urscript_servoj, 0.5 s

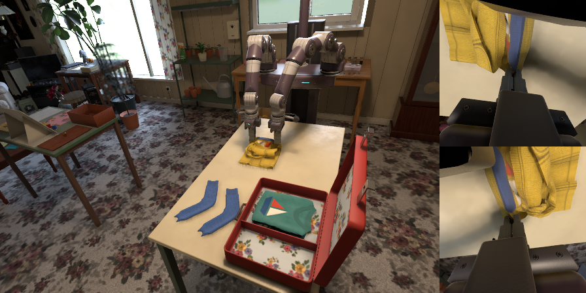R joints -8 59 8 82 0 31 -82, 521 -127 80, -1 0 -100, 100 0 -1, 6. L joints -22 58 18 66 0 37 -69, 514 7 76, -1 0 -100, -100 1 1, 6. Torso joints 747. Base. Camera 1585 287 770, -73 -43 -54, -44 89 -11
servoj([-0.1358, 1.0383, 0.1350, 1.4317, -0.0073, 0.5431, -1.4316]) # right
rq_move(238) # right
servoj([-0.3813, 1.0172, 0.3192, 1.1601, 0.0070, 0.6511, -1.2036]) # left
rq_move(239) # left
set_torso([0.747])
set_base([0.000, 0.000, 0.0000])

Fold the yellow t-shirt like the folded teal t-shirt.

servoj([-0.1293, 1.1665, 0.0992, 1.2816, -0.0069, 0.5980, -1.4386]) # right
rq_move(237) # right
servoj([-0.3643, 1.1667, 0.2605, 1.0098, 0.0058, 0.7088, -1.2192]) # left
rq_move(240) # left
